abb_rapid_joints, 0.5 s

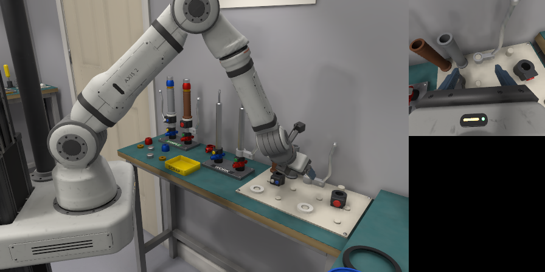R joints 5 39 114 -64 -32 36, 678 54 68, 62 42 -66, 52 -85 -5, 84. Torso joints 419. Camera 223 -719 499, 18 92 -35, 98 -20 0
MoveAbsJ [4.9,39.2,114.5,-63.6,-32.0,35.6], vmax, fine, tool0;
g_MoveTo 84.3;
Set_torso [419.3];

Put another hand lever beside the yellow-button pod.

MoveAbsJ [6.8,44.6,107.0,-69.5,-35.5,35.0], vmax, fine, tool0;
